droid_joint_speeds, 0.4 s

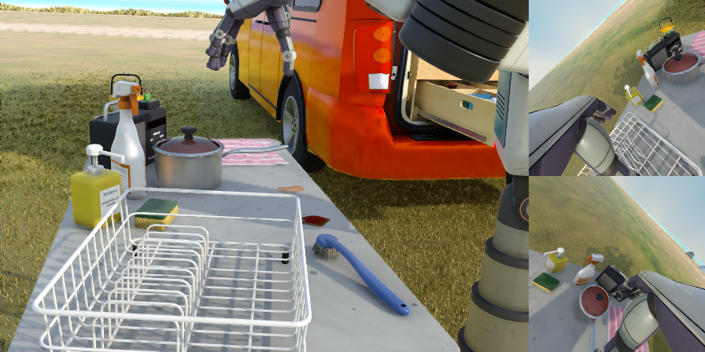R joints 107 36 -74 98 -110 93 -121, 584 -106 408, 0 0 -100, 100 0 0, 93, tips 15 -10 122, 21 103 119, 4 105 123, -13 105 119, -28 101 98. L joints 103 70 -74 124 76 -86 53, 482 257 355, 0 0 -100, -100 0 0, 93, tips 15 10 122, 21 -103 119, 4 -105 123, -13 -106 119, -28 -102 98. Torso joints 355. Camera 221 1053 445, 27 -91 -31, -95 -29 4

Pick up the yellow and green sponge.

[-0.01, -0.01, 0.00, -0.02, 0.00, -0.01, -0.01, 0.00, 0.000, 0.000, 0.000, 0.000, 0.000, 0.000, 0.000, 0.000, 0.000, 0.000, 0.000, 0.000, 0.000, 0.000, 0.000, -0.11, 0.00, 0.07, 0.01, -0.04, 0.00, 0.01, 0.00, 0.000, 0.000, 0.000, 0.000, 0.000, 0.000, 0.000, 0.000, 0.000, 0.000, 0.000, 0.000, 0.000, 0.000, 0.000, 0.016]
